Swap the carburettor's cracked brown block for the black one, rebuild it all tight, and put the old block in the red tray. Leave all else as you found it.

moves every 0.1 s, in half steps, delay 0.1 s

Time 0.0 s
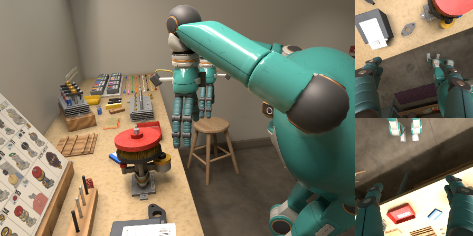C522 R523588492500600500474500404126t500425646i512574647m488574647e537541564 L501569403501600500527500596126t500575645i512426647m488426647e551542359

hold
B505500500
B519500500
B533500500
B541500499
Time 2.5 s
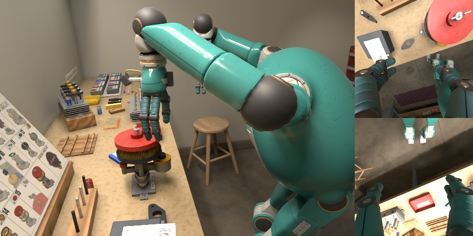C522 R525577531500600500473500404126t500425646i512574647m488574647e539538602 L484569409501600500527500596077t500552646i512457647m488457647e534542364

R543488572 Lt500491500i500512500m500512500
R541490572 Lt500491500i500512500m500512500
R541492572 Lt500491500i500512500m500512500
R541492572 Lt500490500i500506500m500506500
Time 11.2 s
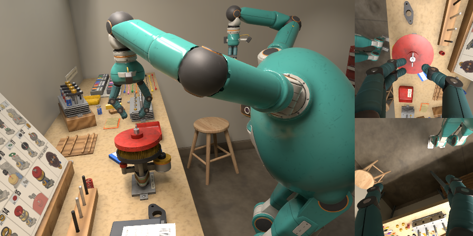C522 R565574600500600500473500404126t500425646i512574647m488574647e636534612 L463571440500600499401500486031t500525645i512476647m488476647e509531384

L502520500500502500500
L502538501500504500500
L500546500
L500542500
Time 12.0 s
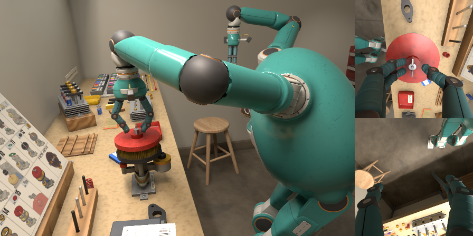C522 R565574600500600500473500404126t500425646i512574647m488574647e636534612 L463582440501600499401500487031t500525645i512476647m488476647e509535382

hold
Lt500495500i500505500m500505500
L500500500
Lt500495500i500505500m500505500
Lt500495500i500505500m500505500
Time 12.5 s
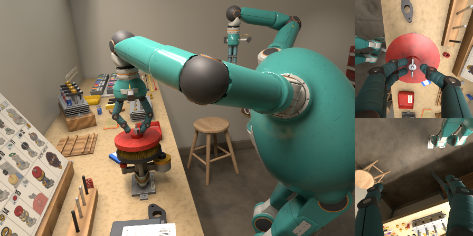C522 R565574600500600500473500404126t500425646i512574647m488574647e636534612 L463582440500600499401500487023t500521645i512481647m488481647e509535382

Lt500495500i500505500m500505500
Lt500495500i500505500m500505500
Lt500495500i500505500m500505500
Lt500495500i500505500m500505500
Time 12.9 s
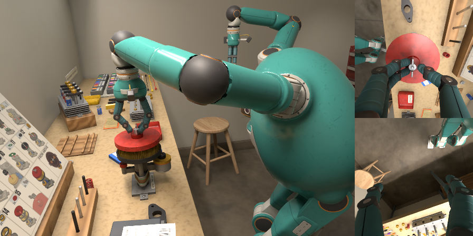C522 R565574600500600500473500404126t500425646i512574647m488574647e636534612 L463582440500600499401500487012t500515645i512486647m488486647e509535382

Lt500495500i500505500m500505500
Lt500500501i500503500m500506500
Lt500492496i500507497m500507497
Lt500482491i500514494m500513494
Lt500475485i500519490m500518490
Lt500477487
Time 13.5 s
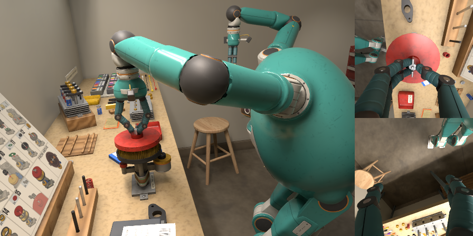C522 R565574600500600500473500404126t500425646i512574647m488574647e636534612 L463582440501600499401500487005t500511645i512489646m488489647e509535382

Lt500476487i500519491m500519491
Lt500477488m500519491
L500498500500492500500
L501498498500478500500
L501500498500456500500
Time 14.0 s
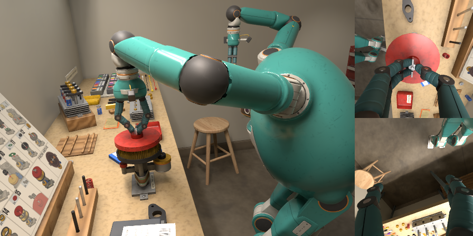C522 R565574600500600500473500404126t500425646i512574647m488574647e636534612 L463582440501600499402500480004t500511645i512490646m488489647e509535382

L501500498500428500500
L501498498500410500500
L503500497500402500500e506492499
L503500497500408500500
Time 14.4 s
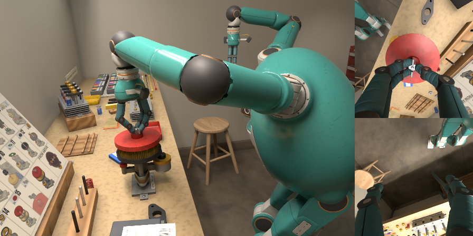C522 R565574600500600500473500404126t500425646i512574647m488574647e636534612 L463582439500600499432499427004t500511645i512490646m488489647e510534382

L501500498500422500500
L501500498500446500500
L502500500500474500500
hold
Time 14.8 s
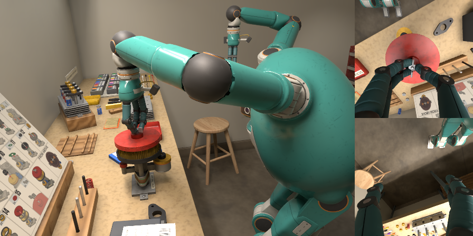C522 R565574600500600500473500404126t500425646i512574647m488574647e636534612 L464582439500600499467499405004t500511645i512490646m488489647e510534382

Lt500480489i500516492m500518491
Lt500484493i500512495m500515494
Lt500492497i500506498m500508497
Lt500499500i500501500m500501500
L500500498t500501500i500499500m500499500
Lt500502500i500497500m500497500
Lt500503499i500497499m500497499
Lt500508499i500491499m500492499
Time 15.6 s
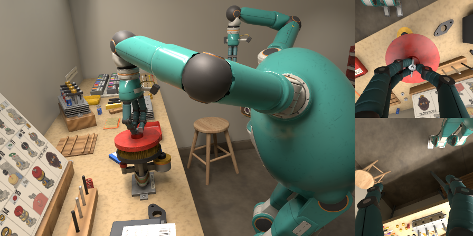C522 R565574600500600500473500404126t500425646i512574647m488574647e636534612 L464582439500600499467499405009t500513645i512488647m488486647e510534382

Lt500512500i500485500m500486500
Lm500487500
Li500493501m500493500
Li500499500m500499500
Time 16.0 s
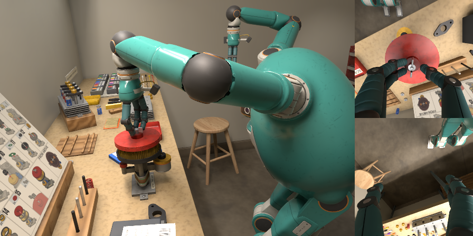C522 R565574600500600500473500404126t500425646i512574647m488574647e636534612 L464582439500600499467499405033t500524645i512475646m488474647e510534382

hold
Lt500501500
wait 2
L525496510500514500500
L547494521500528500500
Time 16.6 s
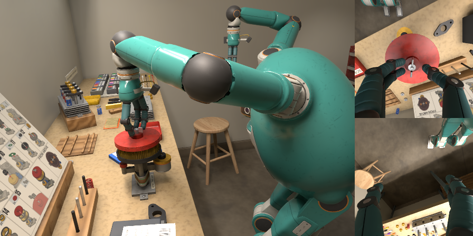C522 R565574600500600500473500404126t500425646i512574647m488574647e636534612 L466582440500600499464499407034t500526645i512475646m488475647e511534381

L543496530500528500500
L524498537500522500500
L500500541500520498500
L480500536500520498500t500497500
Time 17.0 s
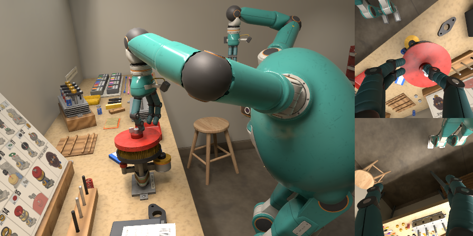C522 R565574599500600500473500404126t500425646i512574647m488574647e636534612 L471581447501600498447499415037t500528646i512475646m488475647e509533384

L463500518502520500500t500497500e483492523
L457500494502520500500e490500511
L468500471500518502500e504504493
L485502456500518502500t500503501
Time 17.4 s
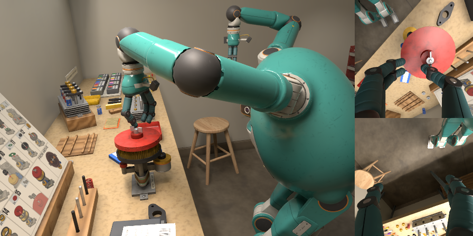C522 R565574600500600500473500404126t500425646i512574647m488574647e636534612 L464581447501600499435500424030t500522645i512475646m488475647e506532386

L507500453500520500500
L529500460500520500500t500505501
L542502479500518500500t500504500
L546500501498518500500t500502500
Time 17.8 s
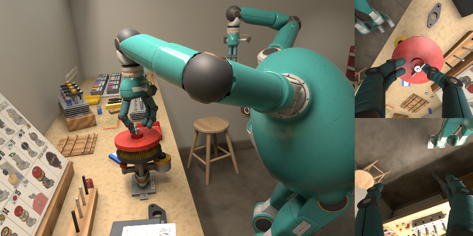C522 R565574600500600500473500404126t500425646i512574647m488574647e636534612 L469581440500600499425500434036t500528646i512475646m488475647e512534380

L535500524498518499500
L518498537500518498500
L493500537502520500500t500497499
L471500530502520501500t500496499
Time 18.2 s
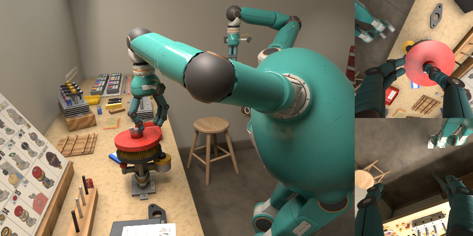C522 R565574599500600500474500404126t500425646i512574647m488574647e636534612 L473581445500600499416500445036t500527646i512475646m488475647e510533382

L457500511500520500500
L458500488500520500500
L471500466500520500500
L490500453500518500500
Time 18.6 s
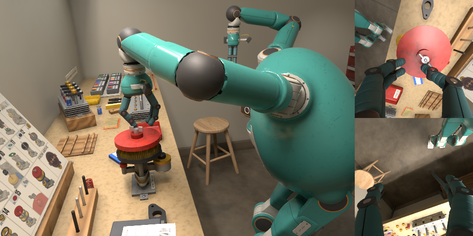C522 R565574600500600500473500404126t500425646i512574647m488574647e636534612 L466581444501600499409500459031t500523644i512475646m488475647e508534384

L513500453500518500500t500504501
L532502465500518500500
L542500487500518500500t500502501
L541500508500518500500
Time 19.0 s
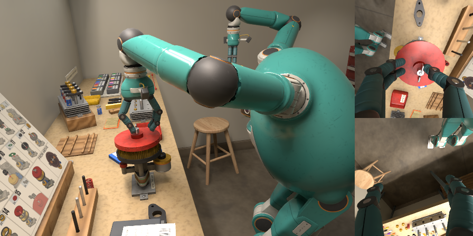C522 R565574600500600500473500404126t500425646i512574647m488574647e636534612 L471581437500600499404500472037t500529646i512475646m488475647e514535378

L526500528500520500500t500498500
L508500539500520500500t500496499e483488521
L485498539502520500500t500496499
L466498527500520500500
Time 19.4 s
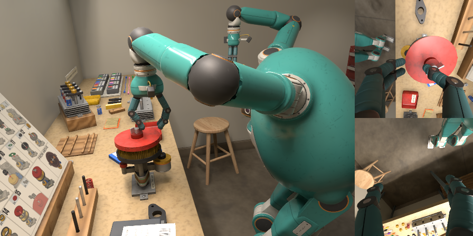C522 R565574599500600500473500404126t500425646i512574647m488574647e636534612 L473581443500600499401500486033t500525645i512475646m488475647e511533381

L457500501500520500500
L459502477500520500500
L476502461500518500500t500504501
L496500452500518500500
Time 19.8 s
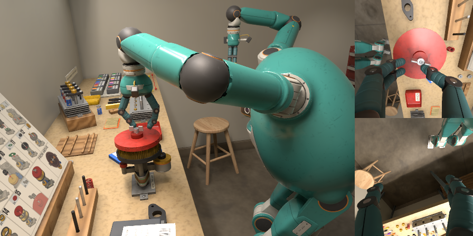C522 R565574600500600500473500404126t500425646i512574647m488574647e636534612 L466581441500600499400501501032t500524645i512475646m488475647e510534382

L518500456500518500500t500504501
L536500470500518500500
L542500493500518500500
L537500515500520500500t500497500
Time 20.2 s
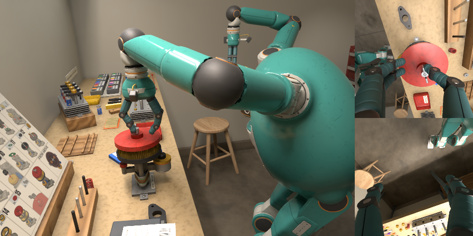C522 R565574600500600500473500404126t500425646i512574647m488574647e636534612 L472581435500600499401500515039t500530646i512475646m488475647e516536376

L519500532500520500500
L499500544500520498500t500495499
L476500537500520498500
L460500521500520500500
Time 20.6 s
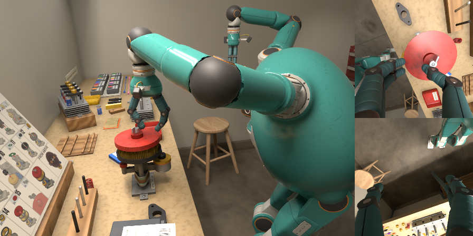C522 R565574600500600500473500404126t500425646i512574647m488574647e636534612 L472580441501600498404501529031t500523645i512475646m488475647e512535380

L457500494500520500500
L462500471500518500500t500504501
L480500455500518502500t500505501e518500483
L497502457500518502500
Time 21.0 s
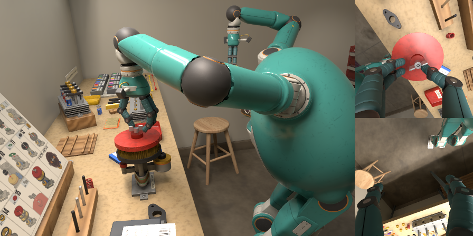C522 R565574600500600500473500404126t500425646i512574647m488574647e636534612 L465580437500600499410501543035t500526646i512475646m488475647e511535380

L495504495500510500500
L484508535
L487508536t500499500
L495504514500500500500t500498500
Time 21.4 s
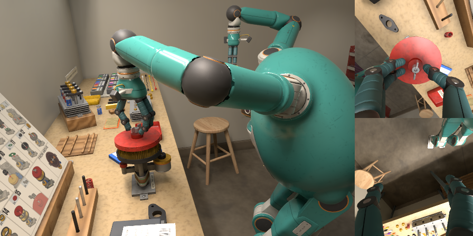C522 R565574600500600500473500404126t500425646i512574647m488574647e636534612 L463582440501600498412501547036t500528646i512475646m488475647e509535382

L500500500
hold
Lt500495500i500504500m500504500
Lt500494500i500505500m500505500
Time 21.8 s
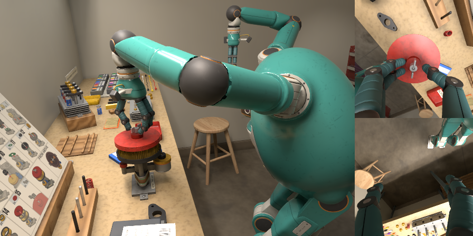C522 R565574600500600500473500404126t500425646i512574647m488574647e636534612 L463582440501600499412501547033t500525646i512475646m488475647e509535382

Lm500505500
Lt500494500i500505500m500505500
Lt500494500i500505500m500505500
Lt500494500m500505500
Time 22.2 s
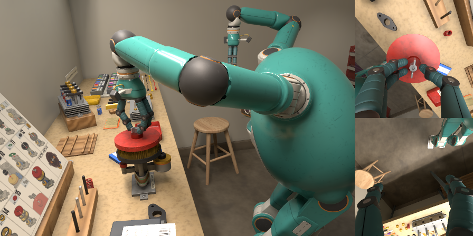C522 R565574600500600500473500404126t500425646i512574647m488574647e636534612 L463582440501600499412501547020t500518646i512481646m488481647e509535382

Lt500494500i500505500m500505500
Lt500494500i500505500m500505500
Lt500497500i500505500m500505500
Lt500500499i500505500m500505500
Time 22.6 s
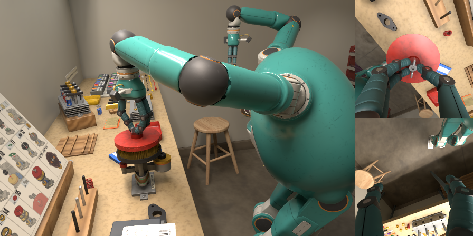C522 R565574600500600500473500404126t500425646i512574647m488574647e636534612 L463582440500600499412501547010t500513646i512486647m488487647e509535382

Li500505500m500505500
Li500505500m500500499
Li500505500
Li500501499m500502499
Lt500493497i500504497m500507498
Lt500489495i500507496m500511497
Lt500491496i500506497m500509497
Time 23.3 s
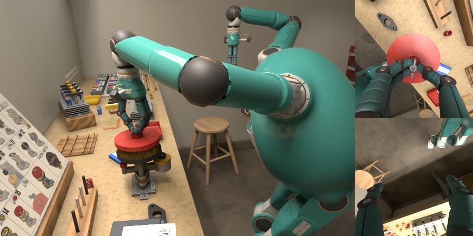C522 R565574600500600500473500404126t500425646i512574647m488574647e636534612 L463582440501600499412501547005t500513645i512492646m488489646e509535382

Lt500490496i500507498m500509497
L500498500500496500500
L500498500500474500500t500490496m500510496
L498498500500452500500
L498498500500442500500t500489496i500506497
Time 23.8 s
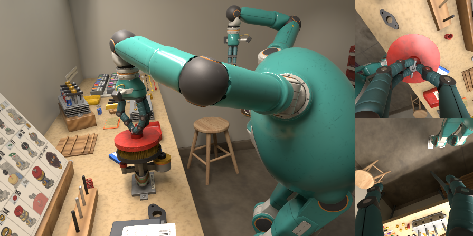C522 R565574600500600500473500404126t500425646i512574647m488574647e636534612 L463582440501600499405501530005t500513645i512492646m488489647e509535382

L500498500500440500500i500507497m500511496
L500498498500438502500t500487495i500508496m500513495
L500498498500434500500t500486494i500509496e506490499
L500496498500420500500m500514494
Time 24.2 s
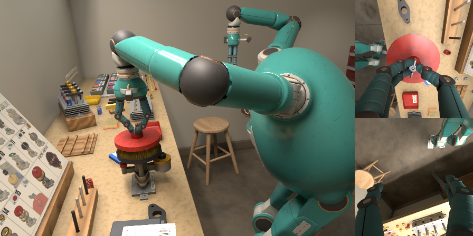C522 R565574600500600500473500404126t500425646i512574647m488574647e636534612 L463582440501600499401500483004t500512645i512492646m488489647e509535382

L500496498500406500500m500515494
L500496498500398500500
L500496498500398500500
L501498498500406500500
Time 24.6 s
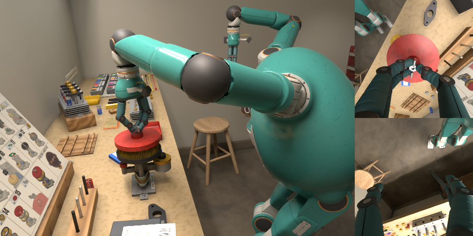C522 R565574600500600500473500404126t500425646i512574647m488574647e636534612 L463581439500600499438500421004t500512645i512492646m488489647e510534382

L501498498500418500500
L500498498500450500500
hold
hold
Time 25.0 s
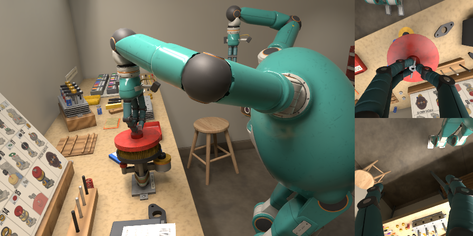C522 R565574600500600500473500404126t500425646i512574647m488574647e636534612 L464581439500600499473499404004t500512645i512492646m488489647e510534382

hold
L500482498e501488506
L499464502500504500500
L494464518500516500500
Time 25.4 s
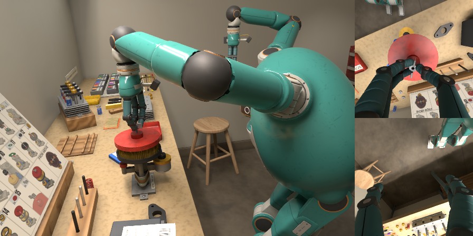C522 R565574600500600500473500404126t500425646i512574647m488574647e636534612 L463577439500600499472499404004t500512645i512492646m488489647e510532383

L487478538500530498500
L480494559500546498500
L475506572500558500500i500508497m500515493
L471518582500564500500
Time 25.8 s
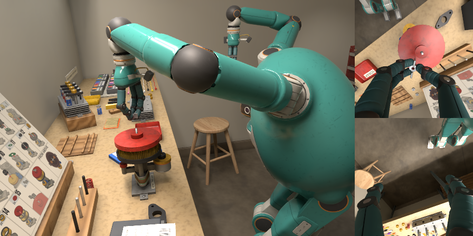C522 R565574600500600500473500404126t500425646i512574647m488574647e636534612 L459575451501600499443500418004t500512645i512492646m488489647e503531392

L470524586502566500500
L470530586502568500500
L470534586502568500500e461512574
L471540588502568500500e465512579
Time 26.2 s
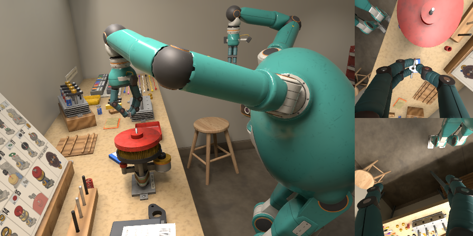C522 R565574600500600500473500404126t500425646i512574647m488574647e636534612 L453581470502600499410502456004t500512645i512492646m488489647e493533408

L472544586502568500500e467520581
L470552586504568501500
L470556584504566501500
L472562584504564501500
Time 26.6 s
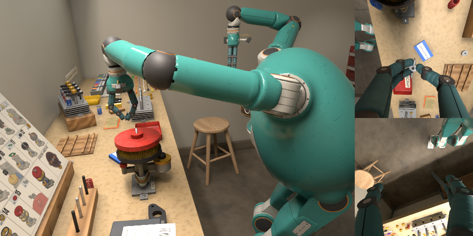C522 R565574600500600500473500404126t500425646i512574647m488574647e636534612 L446592489503600500400503505004t500512645i512492646m488489647e486539426

L473572579502562501500
L476582568502554501500
L482590552502542501500
L489594530502524501500m500516492
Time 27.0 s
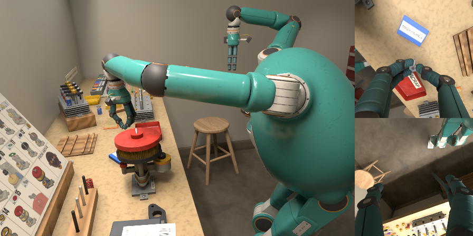C522 R565574600500600500473500404126t500425646i512574647m488574647e636534612 L441610504504600500410504544004t500512645i512492646m488489647e483550443

L496590509
L498574500500502500500
L500554500
L500534500
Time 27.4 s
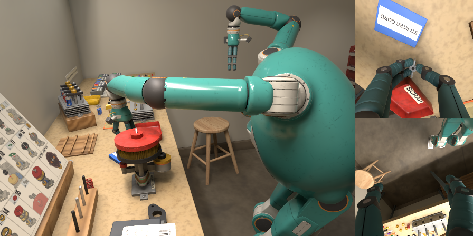C522 R565574600500600500473500404126t500425646i512574647m488574647e636534612 L441626505504600500413504548004t500512645i512492646m488490646e482559445

L500520500
L500508500
hold
hold
Lt500490496i500506498m500512495
